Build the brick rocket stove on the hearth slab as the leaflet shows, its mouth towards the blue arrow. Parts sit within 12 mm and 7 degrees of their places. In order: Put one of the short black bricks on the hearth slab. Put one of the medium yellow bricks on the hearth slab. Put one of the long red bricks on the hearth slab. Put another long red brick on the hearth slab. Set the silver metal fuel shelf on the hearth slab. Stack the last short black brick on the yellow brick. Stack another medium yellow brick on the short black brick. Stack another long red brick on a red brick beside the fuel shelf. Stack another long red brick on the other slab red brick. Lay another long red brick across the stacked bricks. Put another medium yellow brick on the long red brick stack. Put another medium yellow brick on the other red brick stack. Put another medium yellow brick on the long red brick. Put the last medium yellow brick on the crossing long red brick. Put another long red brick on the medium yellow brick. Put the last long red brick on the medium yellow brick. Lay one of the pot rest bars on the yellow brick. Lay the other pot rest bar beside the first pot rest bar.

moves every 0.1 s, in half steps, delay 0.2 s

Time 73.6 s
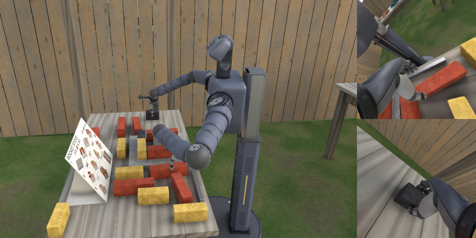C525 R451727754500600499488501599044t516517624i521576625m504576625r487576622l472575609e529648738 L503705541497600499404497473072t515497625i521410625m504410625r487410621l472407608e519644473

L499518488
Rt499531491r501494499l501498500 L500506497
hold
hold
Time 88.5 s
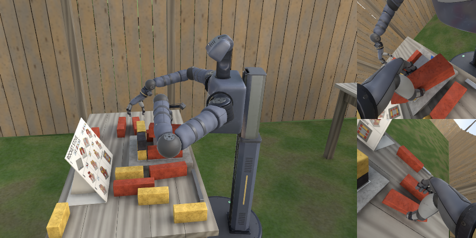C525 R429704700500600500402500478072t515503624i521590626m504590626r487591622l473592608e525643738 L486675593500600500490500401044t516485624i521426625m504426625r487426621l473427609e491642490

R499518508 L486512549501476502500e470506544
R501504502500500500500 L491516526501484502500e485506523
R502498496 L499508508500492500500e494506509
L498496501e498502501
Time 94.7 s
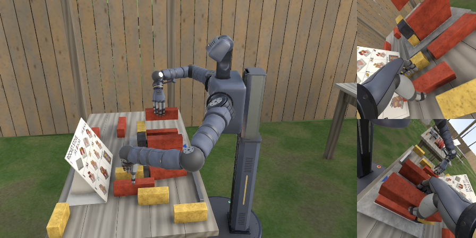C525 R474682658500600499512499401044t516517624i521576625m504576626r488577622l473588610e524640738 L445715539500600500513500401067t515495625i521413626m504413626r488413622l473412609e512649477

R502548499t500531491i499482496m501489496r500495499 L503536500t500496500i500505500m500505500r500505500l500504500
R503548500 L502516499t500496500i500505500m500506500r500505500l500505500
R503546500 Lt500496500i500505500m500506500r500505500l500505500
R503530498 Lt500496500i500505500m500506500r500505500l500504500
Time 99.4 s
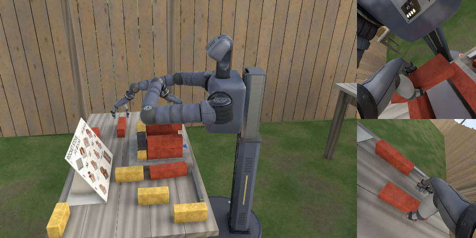C525 R401711704500600500401500488073t515503625i521591626m504590626r487591622l472593608e502648723 L496677635500600500401500487044t515484625i521425626m504425626r487425621l473425609e467642559

hold
R503520498498502501500t500502500i500498500m500496500r500496500l500496501 L502504496498500501500l499501500
R502540496t500503500i500497500 L504516495
R502558499t500503500m500495500r500495500l500495501 L503524498498500501500
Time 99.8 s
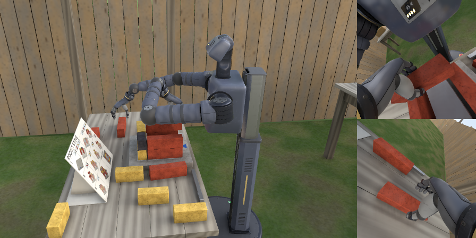C525 R401711704500600500401500489073t515503625i521591626m504590626r487591622l472593608e502648723 L496677635500600500401500488044t515484625i521425626m504425626r487425621l473425609e467642559

R500560500t500503500i500497500m500495500r500495500l500494500 L502526499
R502552499t500503500i500497500m500495500r500495500 L502522499
R502534499t500503500i500497500m500494500r500495500l500496500 L502512499
R502514499t500503500i500496500m500494500r500495500l500495500
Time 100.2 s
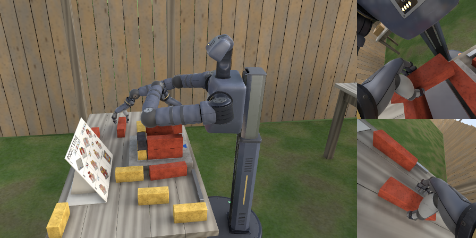C525 R401722704500600499401500490065t515506625i521587626m504585626r487585622l473586609e501654720 L496683635500600499401500488044t515484625i521425626m504425626r487425621l472425609e467646559

Rt500504500m500494500r500495500l500495500 L502494499
Ri500496500m500494500r500495500l500495500
Rt500504500i500496500m500499500r500495500l500495500
Rt500504500i500496500m500500499r500500499l500495500
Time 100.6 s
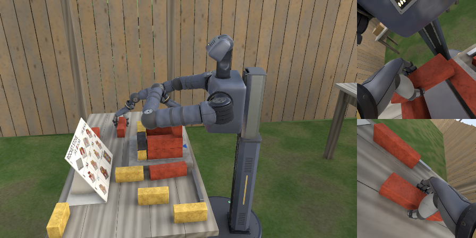C525 R401727704500600499401500490056t515509625i521583626m504578626r488579622l473579609e501656719 L496685635500600499401500488044t515484625i521425626m504425626r487425621l472425609e467647558

Rt500504500i500495500r500501500l500501500 L504494499
Rt500505500i500495500l500501500
Rt500505500i500494500
Rt500505499i500496499m500498499r500499500
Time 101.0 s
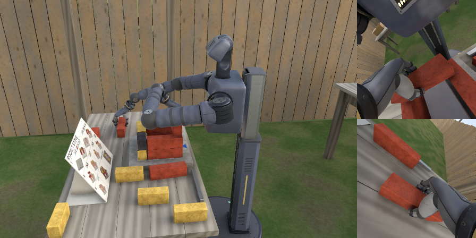C525 R401727704500600499401500489049t515514625i521578626m504578626r487578621l472576609e501656719 L496685635500600499401500488044t515484625i521425626m504425626r487425621l472425609e467647558

Rt501517497i500490498m500494499r500497499l500498500
Rt502528493i500484496m500491498r500496499
Rt503531492i499482496m500490498r500496499l500497500
Rt503531492i499481496m500489498
Rr500496500l500497500e503506500
Re506520498 Le498492501
Rt503531491l501497500e507528495 Lt499468491i500517496r501503500l500502500
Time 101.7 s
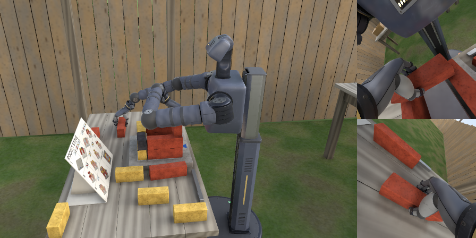C525 R401727704500600500401500489044t515517624i521576625m504577625r487577621l472577609e501656719 L496685635500600499401500488044t515484625i521425626m504425626r487425621l472425609e467647558

Re508530494
Re509530491
Re507530490
hold
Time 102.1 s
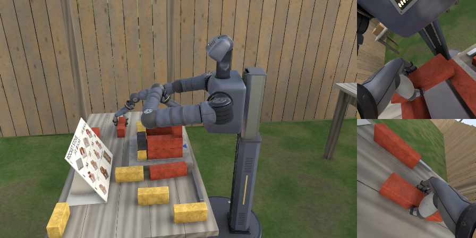C525 R401727704500600499401500489044t515517624i521576625m504577625r487577622l472577609e502661718 L496685635500600499401500488044t515484625i521425626m504425626r488425622l472425609e467646558

Re502512496
hold
Rr501495499l500497500
hold
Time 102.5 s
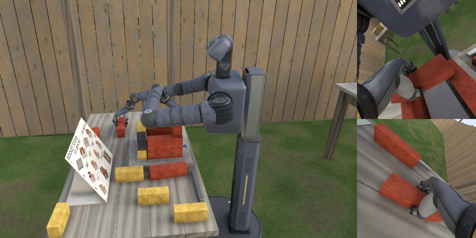C525 R401727704500600499401500489044t515517624i521576625m504577625r487577622l473577609e503665716 L496685635500600499401500488044t514485624i521426626m504425625r488425622l472425609e467646558

hold
R503480493 L503500500t499480496i500510498m500507498r500502500l500501500
R501462484 L503498500t500497500i500502500m500501500r500501500l500501500
R498436467 Lt500501500i500499500m500499500r500499500l500499500
R499414451t500532491l500498500 L503494498t500502500i500497500m500497500r500497500l500497500
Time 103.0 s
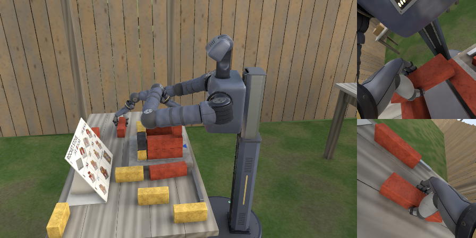C525 R402727703501600500401501489044t516517624i521576625m504576626r488576621l472575609e503665717 L496686635500600499401500488045t515485624i521426626m504425625r488425622l473425609e467646558

R505398432 L503474498t499502500i500496500m500496500r500496500l500495500
R510398421 L503450493500498500500t500505500i500494500m500494500r500493500l500493500
R517406417500498500500 L499432481500490500500t500511500i500487500m500487500r500486500l500487499
R522416418 L494426460500482500500t500509500r500489500l500488499e491460453
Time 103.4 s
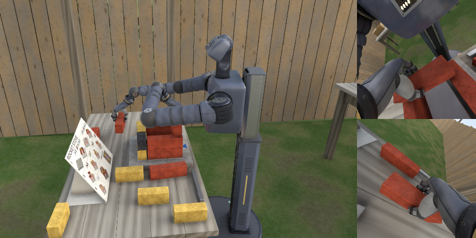C525 R402711692500600499401500490044t517517624i521576625m504576626r488576621l472575609e503662719 L496682635500600499401500488052t515488625i521422626m504422626r488422622l473421609e467645559

R527420414t499532491l501498500 L487442433500474500500t500505500e493468414
R532424411 L481464408500468500500e500484384
R538426409 L477482396500466500500l500499500
R542430411 L479492395500464500500
